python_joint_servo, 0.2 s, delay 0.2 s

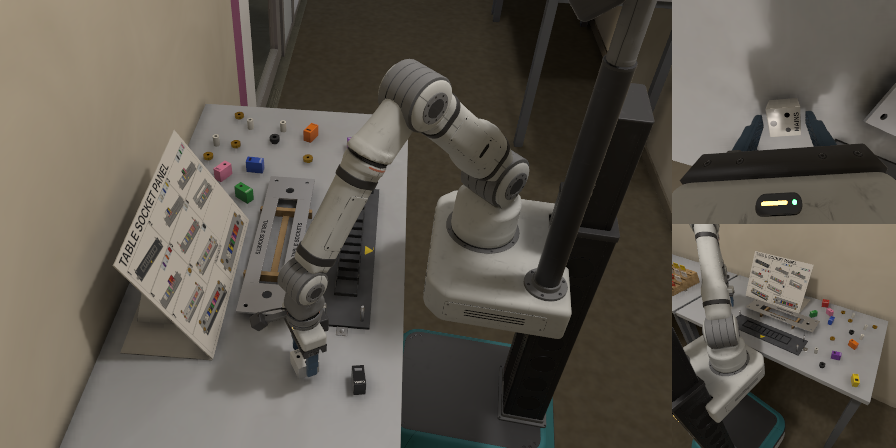R joints -50 37 109 0 33 15, 384 393 35, 0 0 -100, 59 -81 0, 61. Torso joints 480. Base. Camera 179 1176 1145, 14 -72 -68, -98 -20 1
arm.servo_j([-0.881, 0.654, 1.902, 0.001, 0.584, 0.254])
arm.gripper.move(0.061)
torso.move(0.480)
base.move(0.000, 0.000, 0.000)

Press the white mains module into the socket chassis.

arm.servo_j([-0.880, 0.663, 1.901, 0.000, 0.578, 0.255])
arm.gripper.move(0.034)
